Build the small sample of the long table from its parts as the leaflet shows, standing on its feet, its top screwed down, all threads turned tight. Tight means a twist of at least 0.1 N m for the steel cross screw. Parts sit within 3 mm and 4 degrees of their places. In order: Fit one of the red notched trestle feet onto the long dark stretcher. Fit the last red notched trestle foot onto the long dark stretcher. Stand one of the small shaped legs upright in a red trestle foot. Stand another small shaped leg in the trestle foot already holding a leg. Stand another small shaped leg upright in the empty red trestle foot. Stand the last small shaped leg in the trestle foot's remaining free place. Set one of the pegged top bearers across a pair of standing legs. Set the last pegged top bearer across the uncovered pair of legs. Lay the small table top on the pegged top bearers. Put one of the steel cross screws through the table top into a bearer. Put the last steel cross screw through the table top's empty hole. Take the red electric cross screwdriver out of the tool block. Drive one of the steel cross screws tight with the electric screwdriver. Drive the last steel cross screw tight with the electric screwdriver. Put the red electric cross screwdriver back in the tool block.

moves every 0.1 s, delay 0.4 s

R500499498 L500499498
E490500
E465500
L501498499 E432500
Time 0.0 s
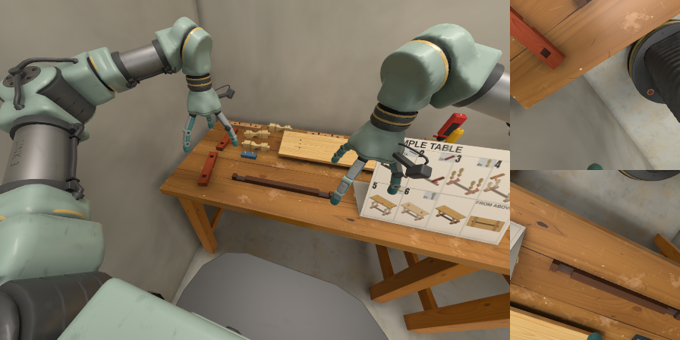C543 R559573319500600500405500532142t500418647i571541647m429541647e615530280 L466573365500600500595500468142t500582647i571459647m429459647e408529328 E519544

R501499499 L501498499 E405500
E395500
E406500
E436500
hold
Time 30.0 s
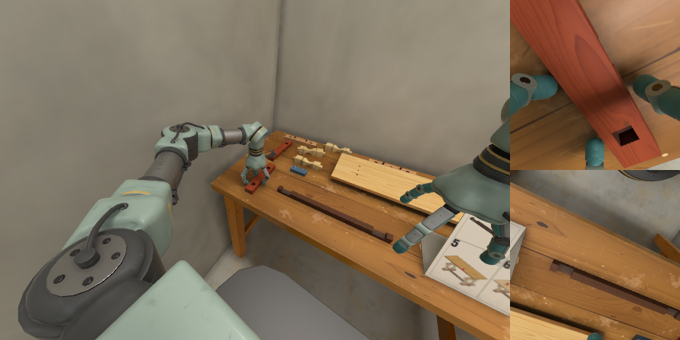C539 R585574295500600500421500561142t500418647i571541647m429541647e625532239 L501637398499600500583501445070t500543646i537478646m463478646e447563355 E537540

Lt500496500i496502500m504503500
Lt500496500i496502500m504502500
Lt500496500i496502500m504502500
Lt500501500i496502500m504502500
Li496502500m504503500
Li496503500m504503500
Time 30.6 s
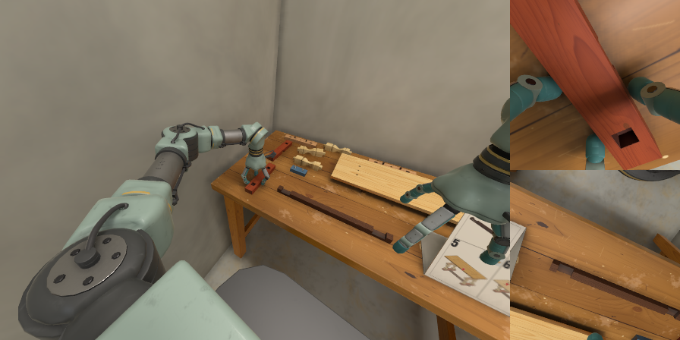C539 R585574295500600500421500561142t500418647i571541647m429541647e625532239 L501637398499600500583501445059t500538646i533481646m468482647e447563355 E537540

Li496503500m500501500
Li496503500m499499500
Li496503500
Li495503500
Li495503500
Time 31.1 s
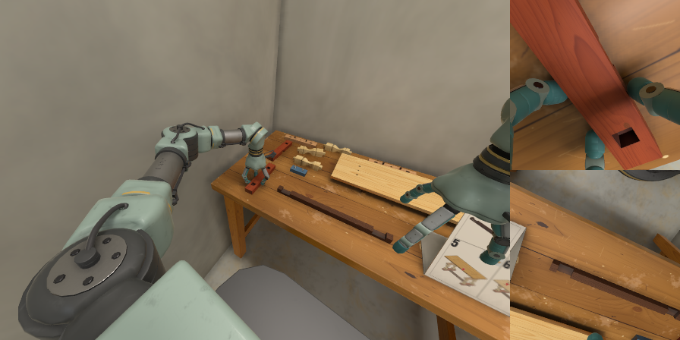C539 R585574295500600500421500561142t500418647i571541647m429541647e625532239 L501637398499600500583501445052t500539646i526484647m472484647e447563355 E537540

Li495504499
Li495505499
Lt500500501i495505499
Lt500499500i499502499m501501500
Lt500488497i487509493m514508495
Lt500477493i476515485m526515488
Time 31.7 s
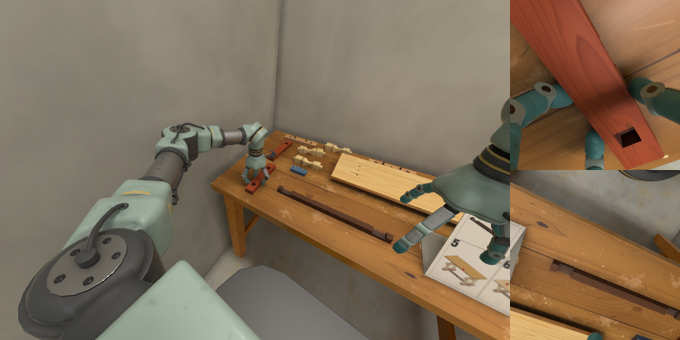C539 R585574295500600500421500561142t500418647i571541647m429541647e625532239 L501637398499600500583501445049t500540647i521487647m471483647e447563355 E537540

Lt500471489i470520478m531518481
Lt500471489i478519483m520515487
Lt500467487i488520489m509515493
L500494499t500469488i491521491m506516495
L500489499i492522490m506517494
L500479499
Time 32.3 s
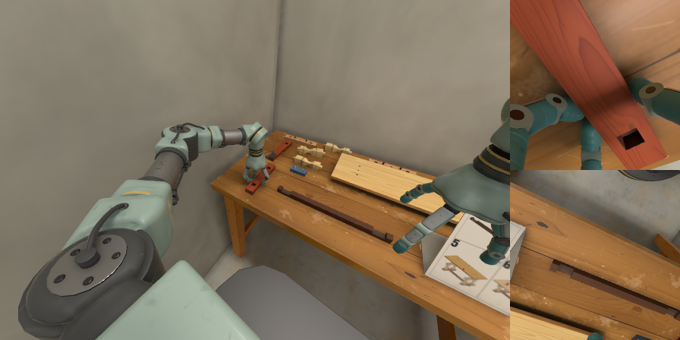C539 R585574295500600500421500561142t500418647i571541647m429541647e625532239 L501637398499600500583501445028t500538646i503488640m492488640e447563355 E537540

L500470498i493523489m506517493
L500463498i494524489m505518493
L500462498
L500468498i496524490m504518494
L500476499i496525490m503518494
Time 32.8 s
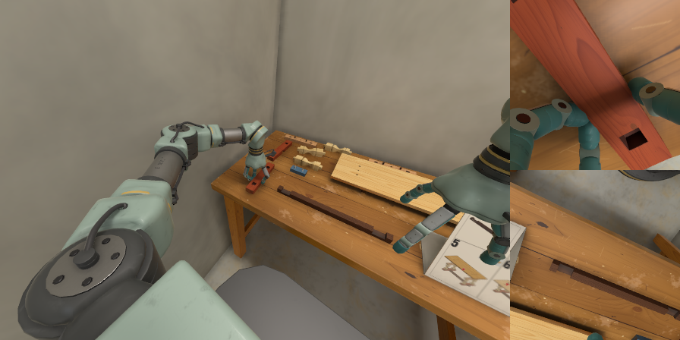C540 R585574295500600500421500561142t500418647i571541647m429541647e625532239 L501633398499600500583501445027t500538646i503489641m491489641e446560355 E537540

hold
L500492499t500468487i497525490m501518494
Li498526491m501518495
Li499526491m500518495
hold
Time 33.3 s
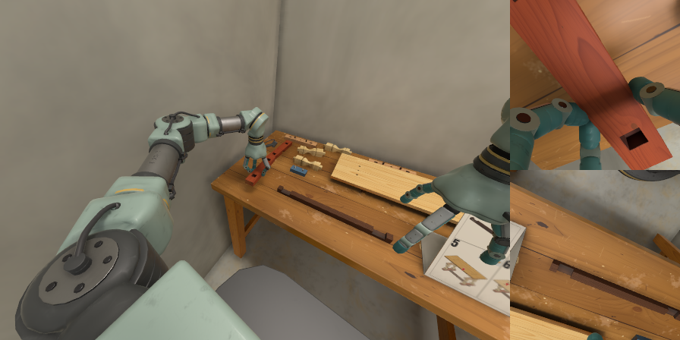C539 R585574295500600500421500561142t500418647i571541647m429541647e625532239 L501622398499600500583501445027t500539646i504489641m491490641e445554355 E537540

Li500525492m499518496
L506497493500500499500
L517497484500501498500i500524492m498518496
L530496472500502497500
L542495463500503497500
L549495457500504497500
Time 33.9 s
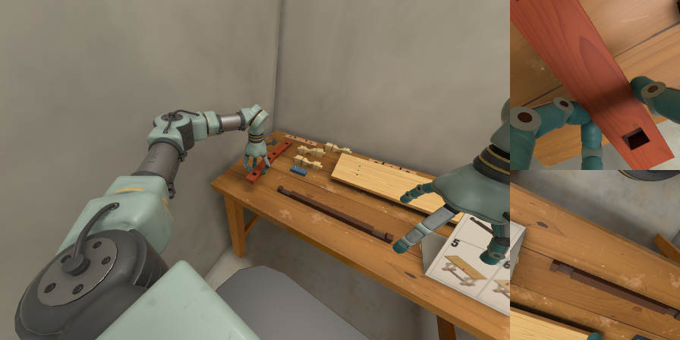C540 R585574295500600500421500561142t500418647i571541647m429541647e625532239 L501621398499600500583500445027t500540646i504491642m490491642e445554355 E537540

L552496454500504496500
L547502457
L538511465500502497500
L525519476
L513523486
